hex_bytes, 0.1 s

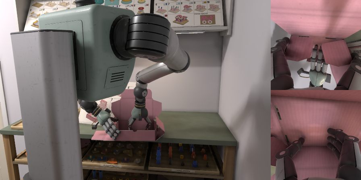R 14 486 1168, -4 99 11, -100 -3 -8, 62, tips 0 -41 145, 23 38 147, 0 39 147, -23 39 147. L -99 470 1147, 76 64 -9, 11 2 99, 126, tips 0 98 128, 23 -76 145, 0 -82 141, -23 -85 139. Base. Camera 508, 0 21 98, 100 2 0

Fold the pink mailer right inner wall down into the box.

8008008008008008008088008008008008008008008008008008008008008008008008008000588007F37FE80080D800800800800800800800800800800
